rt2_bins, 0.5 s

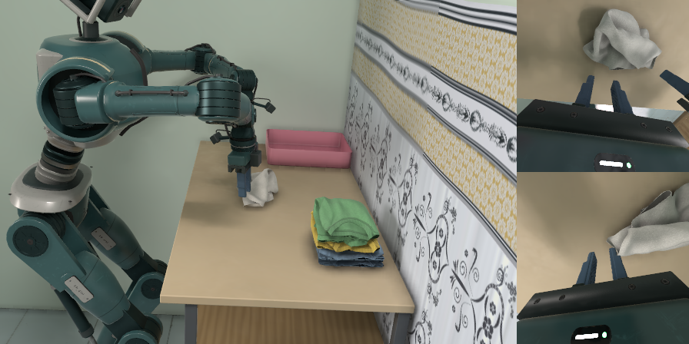R 420 -40 63, 8 5 -100, 36 93 8, 24. L 409 131 108, 0 -13 -99, -5 -99 13, 32. Base. Camera 341 -1385 646, 8 93 -37, 100 -6 6

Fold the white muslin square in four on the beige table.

0 133 138 121 126 129 123 198 123 130 125 127 127 128 181 128 128 128
